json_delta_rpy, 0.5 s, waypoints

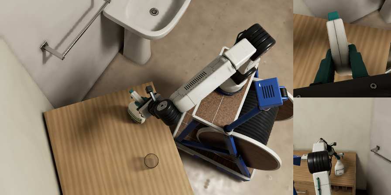R 610 424 246, 59 -21 -78, -34 -94 0, 24. Camera 491 824 1443, 8 -34 -94, -89 -44 8

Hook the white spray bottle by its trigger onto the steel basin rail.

{"arm": {"position": {"x": -0.9, "y": 0.4, "z": 33.0}, "rotation": {"roll": -0.1, "pitch": 0.0, "yaw": -0.1}, "grip": 0.00}}
